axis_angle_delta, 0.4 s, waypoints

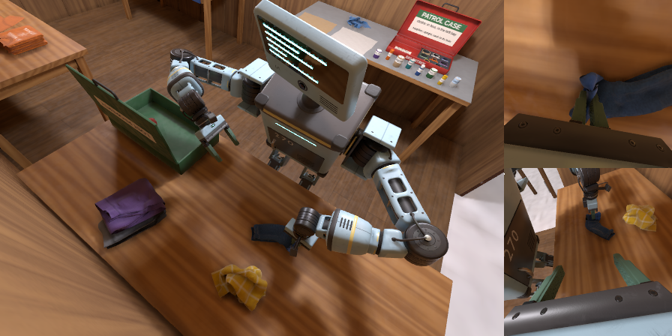R 325 -179 249, -1 77 -64, 100 -1 -3, 91. L 377 211 35, -5 8 -100, -10 -99 -7, 8. Base. Camera 785 160 941, -53 -26 -81, -57 81 11

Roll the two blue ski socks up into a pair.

right position: 0.0 0.0 0.0
left position: -0.4 -1.4 0.2; rotation: 0.98 -0.08 0.17 14.2; gripper: 0.7
base: 0.0 0.0 0.0
